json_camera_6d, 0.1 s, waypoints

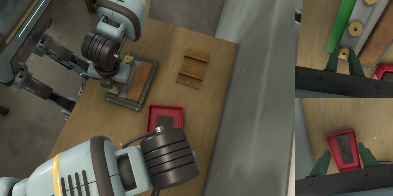R 32 157 479, 1 34 94, -99 -9 4, 63. L -108 -42 665, 0 35 94, 98 19 -7, 22. Base. Camera 663, 0 -34 -94
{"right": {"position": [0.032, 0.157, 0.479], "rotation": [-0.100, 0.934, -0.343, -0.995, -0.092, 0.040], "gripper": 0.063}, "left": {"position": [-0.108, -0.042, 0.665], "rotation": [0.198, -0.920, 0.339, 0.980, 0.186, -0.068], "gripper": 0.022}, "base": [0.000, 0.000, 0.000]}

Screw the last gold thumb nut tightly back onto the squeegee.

{"right": {"position": [0.033, 0.158, 0.480], "rotation": [-0.099, 0.936, -0.339, -0.995, -0.091, 0.039], "gripper": 0.063}, "left": {"position": [-0.108, -0.042, 0.669], "rotation": [0.198, -0.921, 0.335, 0.980, 0.188, -0.061], "gripper": 0.033}, "base": [0.000, 0.000, 0.001]}
